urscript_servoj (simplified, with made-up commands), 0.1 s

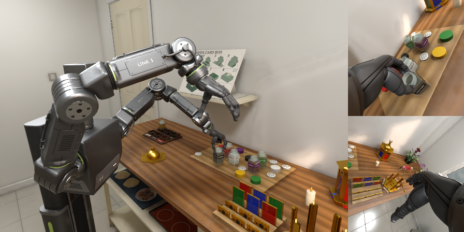R joints 151 15 -130 66 126 -73 37, 568 -108 1299, 0 0 -100, 100 0 0, 81, tips 13 -10 103, 18 89 104, 3 90 105, -11 90 102, -24 88 86. L joints -37 130 18 104 75 -44 79, 555 378 969, 0 0 -100, -90 -43 0, 30, tips 13 -16 104, 21 -58 106, 6 -58 105, -8 -34 51, -17 -33 47. Torso joints 672. Base. Camera 597 -741 1491, -23 93 -29, 97 22 -5
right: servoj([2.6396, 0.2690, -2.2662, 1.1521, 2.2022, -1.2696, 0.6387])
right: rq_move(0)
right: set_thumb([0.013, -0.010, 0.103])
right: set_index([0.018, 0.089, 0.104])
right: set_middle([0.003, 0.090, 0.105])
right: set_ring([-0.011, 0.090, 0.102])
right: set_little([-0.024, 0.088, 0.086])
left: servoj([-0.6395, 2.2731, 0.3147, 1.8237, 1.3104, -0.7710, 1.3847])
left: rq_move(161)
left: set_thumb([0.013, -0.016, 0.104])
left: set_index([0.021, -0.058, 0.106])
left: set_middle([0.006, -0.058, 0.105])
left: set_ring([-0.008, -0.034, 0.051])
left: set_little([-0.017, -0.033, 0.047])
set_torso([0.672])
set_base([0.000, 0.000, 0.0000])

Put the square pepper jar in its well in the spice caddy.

right: servoj([2.6402, 0.2689, -2.2663, 1.1531, 2.2018, -1.2692, 0.6395])
left: servoj([-0.4008, 2.0974, 0.1491, 1.9405, 1.2572, -0.8387, 1.3036])
left: rq_move(207)
left: set_thumb([0.014, -0.031, 0.101])
left: set_index([0.020, -0.051, 0.104])
left: set_middle([0.005, -0.051, 0.103])
left: set_ring([-0.008, -0.034, 0.050])
left: set_little([-0.017, -0.033, 0.046])
